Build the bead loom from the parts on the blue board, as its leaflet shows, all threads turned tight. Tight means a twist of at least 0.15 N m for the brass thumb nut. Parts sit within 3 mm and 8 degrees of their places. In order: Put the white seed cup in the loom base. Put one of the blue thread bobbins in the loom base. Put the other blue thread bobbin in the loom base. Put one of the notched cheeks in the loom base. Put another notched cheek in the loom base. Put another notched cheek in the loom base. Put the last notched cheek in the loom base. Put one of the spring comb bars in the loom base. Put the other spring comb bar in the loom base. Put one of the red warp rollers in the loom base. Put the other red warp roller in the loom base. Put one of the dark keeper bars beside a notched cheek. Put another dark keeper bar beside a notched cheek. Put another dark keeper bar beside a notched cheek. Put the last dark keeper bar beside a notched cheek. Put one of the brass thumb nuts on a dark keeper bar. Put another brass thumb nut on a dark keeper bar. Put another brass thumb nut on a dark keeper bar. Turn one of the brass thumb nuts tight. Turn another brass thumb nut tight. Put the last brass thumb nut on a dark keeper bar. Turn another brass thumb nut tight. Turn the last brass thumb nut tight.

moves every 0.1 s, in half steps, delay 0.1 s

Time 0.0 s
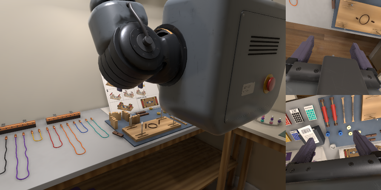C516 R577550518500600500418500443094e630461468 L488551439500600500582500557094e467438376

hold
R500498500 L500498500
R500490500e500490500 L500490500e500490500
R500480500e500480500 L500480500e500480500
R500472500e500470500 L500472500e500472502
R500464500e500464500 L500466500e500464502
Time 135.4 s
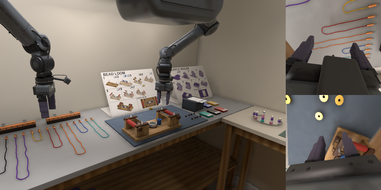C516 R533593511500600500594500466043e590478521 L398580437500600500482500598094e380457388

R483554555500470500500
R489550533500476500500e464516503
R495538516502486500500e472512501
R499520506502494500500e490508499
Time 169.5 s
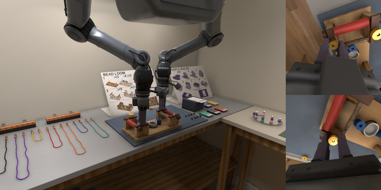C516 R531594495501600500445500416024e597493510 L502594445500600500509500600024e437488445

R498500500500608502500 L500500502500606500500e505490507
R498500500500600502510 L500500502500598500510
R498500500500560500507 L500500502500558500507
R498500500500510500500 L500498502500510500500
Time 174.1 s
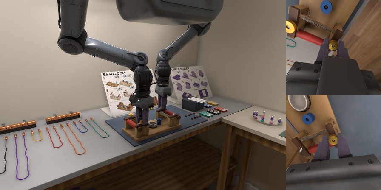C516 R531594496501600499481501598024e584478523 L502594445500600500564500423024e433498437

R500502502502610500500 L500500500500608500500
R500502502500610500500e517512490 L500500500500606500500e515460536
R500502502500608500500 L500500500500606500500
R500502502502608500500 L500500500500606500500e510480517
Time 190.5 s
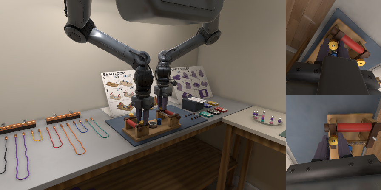C516 R531594496500600500558500418024e595489513 L502594445500600499421500561025e437488445

L500500502502520500500
R498500500500504500500
L498500500500500500500
R500500500500508500500 L498500500500506500500e498504496
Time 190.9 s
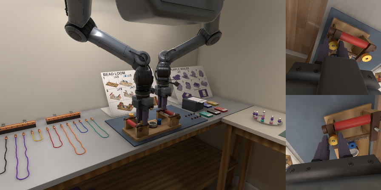C516 R531594496500600500551500414024e595490513 L502594445500600500426500568024e437488446

R500500500500544500500 L498500500500544500500e496504496
R500500500500578500510 L498500500500578500510e497508494
R500500500500558500500 L500500502500558500500e497508494
R500500500500522500500 L500500502500522500500
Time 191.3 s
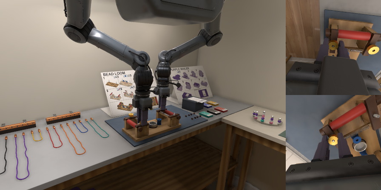C516 R531594496500600500515500401024e596491512 L502594445500600500457500590025e436490444

hold
hold
hold
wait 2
R500482502500498500500 L498484502500492500500
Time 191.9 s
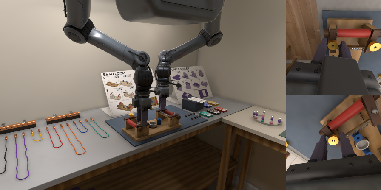C516 R531594496500600500513500401034e596491512 L502594445500600500459500591034e436490444

R497466506500496500500 L495470506500484500503
R491470527500488500500 L488466517500474500500
R485482549500480500497 L484466525500466500504
R482494567500472500500 L479472530500462500500
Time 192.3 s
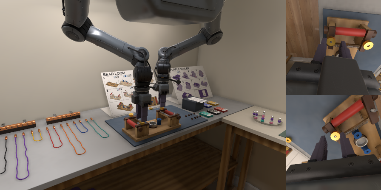C516 R530589500500600500519500402034e596488514 L500588448500600500445500584038e432487444

R481502575500466500500e476486518 L477478532500462500500
R479510574500464500500e472488518 L477484532500462500500
R481514575500464500500e470494515 L477490534500462500500
R481518571500464500500 L477496534500462500500
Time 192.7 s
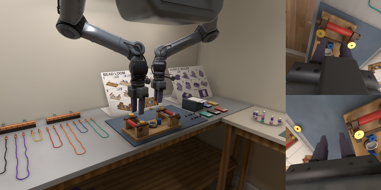C516 R525590516500600499544499410031e590486518 L495583455500600500423500564038e428485443

R482520569502464500500 L475502536500462500500
R480526566502464500500 L475510536500462500500
R482532567500466500500 L477516532500466500500
R482538565500466500500 L482520524500474500500
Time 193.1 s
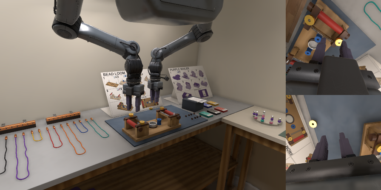C516 R521595531500600499566499425031e581487520 L490585463500600500408500539038e425487441

R484544561502468500500 L488518517500480500500
R488540545502474500500 L495512508
R493532531500482500500
R497518516
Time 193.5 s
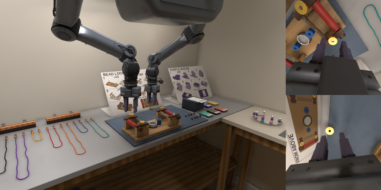C516 R518604543500600500581499442031e571490519 L487588466500600500404500528038e425488440

R498506504502498500500
R500500500
hold
R500504500
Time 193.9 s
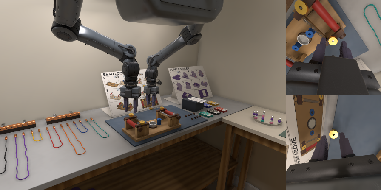C516 R518605544500600500582500443031e570490519 L488588466500600500404500528038e425488440

R500526498
R500548498500500502495
R500540498
R502520500500500500500
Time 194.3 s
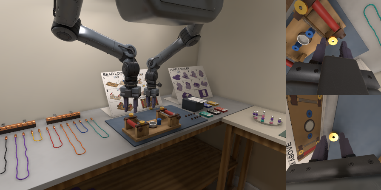C516 R518612544500600500582500443031e567494517 L487588466500600500404500528038e425488440

R500506502
hold
R500500500500500500495
hold
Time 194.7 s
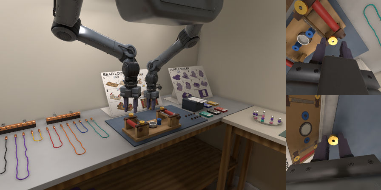C516 R518614544500600500582500443024e566494517 L487588466500600500404500528038e425488440

hold
R500500500
R500500500500500500495
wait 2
R500474496500494500500
R503448490500486500500
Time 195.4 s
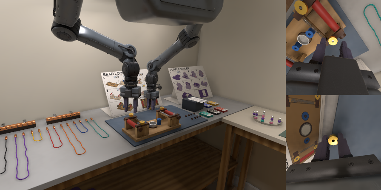C516 R518612543500600500584500445024e568493517 L487588466500600500404500528038e425488440

R512438477500476500500
R518442455500468500500e553458517
R523452444500464500500 L500500498
R523460442498462500500
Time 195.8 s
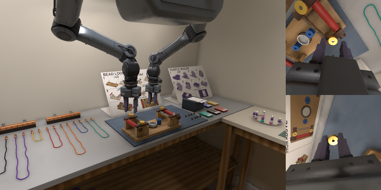C516 R521599535499600501594501465024e579485521 L487588466500600500404500528038e425488440

R524468440498462500500
R524472440500462500500
R524476440500464500500
R523478442498464498500
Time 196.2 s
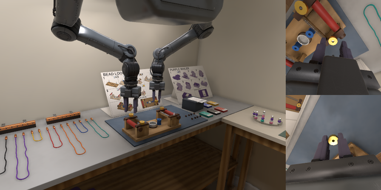C516 R527592522499600500600501494024e588480521 L488588466500600500404500528038e425488440

R523480442498462500500
R523482442500462500500
R526484440500464500500
R522484440500462500500 L500500500500492500500
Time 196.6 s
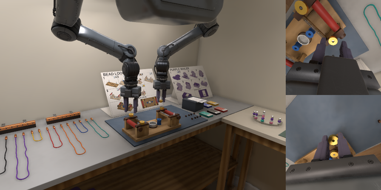C516 R532588509500600500597500522024e594478520 L487588466500600500404500528038e425488440

R524486440500462500500 L500500500500456500500
R524488438500462500500e512492499 L500500500500420500500
R526490436498464500500 L500500500500404500500
R526488434500464500500 L498500500500402502500e502524482
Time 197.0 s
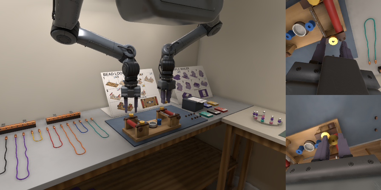C516 R537585495500600500587500549024e597477519 L488588466500600500402500478038e425493436

R529492428500462498500 L500500500500400500500e503508494
R529496428500462500500 L502500500500400500500e502498502
R524500434500468500500 L500500500500402500500e502502500
R523504444498474500500 L502500500500402500500e500502498
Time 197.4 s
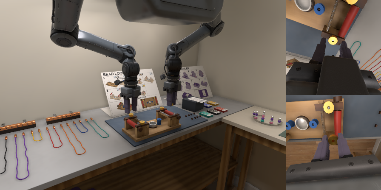C516 R543584480500600500570500571024e599479517 L488588466500600500444500417038e425494435

R513518465498484500500 L498500500500400500500e500504498
R505526488 L500500502500408500500e500496504
R500518498 L500500500500444500500
R500506500 L500498500500480500500e500494504
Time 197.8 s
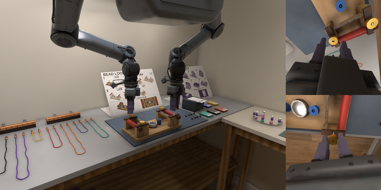C516 R545588475500600500565500576024e599481516 L487588466500600500503500400038e425494436

hold
hold
R500508500 L502522500500500500493
R500516500 L502540502
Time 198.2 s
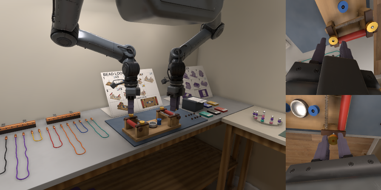C516 R545589475500600500565500576024e599482516 L488590466500600500505500400038e426494436

R502516500 L502530500
R500514502
R500514502 L498500500
R500514500 L498500498500500500493
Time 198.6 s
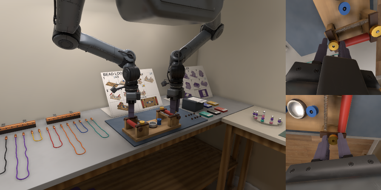C516 R545592475500600500565500576024e598483516 L488593466500600500505500400031e427496435

R500508500
R500502500 L500500500500500500495
hold
hold
R500502500502542500500 L500500500500542500500
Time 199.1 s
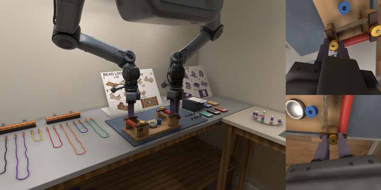C516 R545593475500600499565500576024e598484515 L488593466500600500505500400024e427496435

R500502500502586500500 L502500500500584500500
R500502500500600500500 L502500500500598500500
R500502500500600500500 L502500500500600500500e507462531
R500502500500602500500 L502500500500598500500
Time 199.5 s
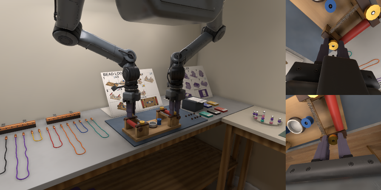C516 R545593475500600500597500526024e602486512 L488593466500600500448500415024e428489441

R500502500500602500500e511506491 L502500500500598500500
R500502500500602500500 L502500500500598500500
R500502500500602500500 L502500500500598500500
R500502500500602500500 L500500500500598500500
